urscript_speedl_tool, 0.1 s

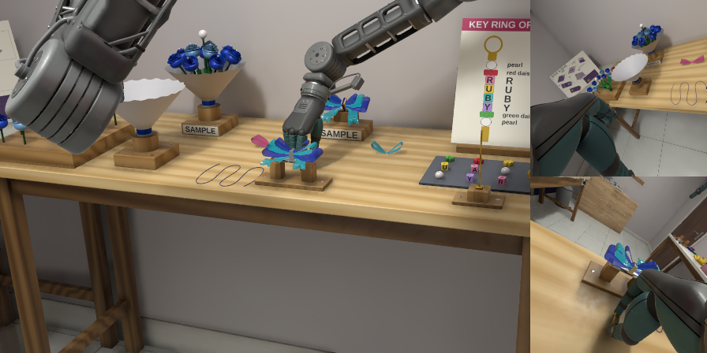R 60 531 1520, 0 100 0, -61 0 -79, 5, tips 15 33 124, 16 63 125, 7 44 66, -10 40 58. L -275 284 1247, 0 100 0, 38 0 -93, 96, tips 15 12 123, 21 -106 124, 4 -106 125, -13 -107 122. Base. Camera 1348, -2 34 94, 100 6 0

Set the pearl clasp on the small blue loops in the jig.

speedl(in_tool([0.002, 0.004, -0.081, 0.00, 0.00, 0.00]), a=5) # right
rq_move(255) # right
set_thumb([0.000, 0.000, 0.000]) # right
set_index([0.000, 0.000, 0.000]) # right
set_middle([0.000, 0.000, -0.014]) # right
set_ring([0.000, 0.000, 0.000]) # right
speedl(in_tool([0.000, 0.000, 0.000, 0.00, 0.00, 0.00]), a=5) # left
rq_move(0) # left
set_thumb([0.000, 0.000, 0.000]) # left
set_index([0.000, 0.000, 0.000]) # left
set_middle([0.000, 0.000, 0.000]) # left
set_ring([0.000, 0.000, 0.000]) # left
set_base([0.000, 0.000, 0.00])
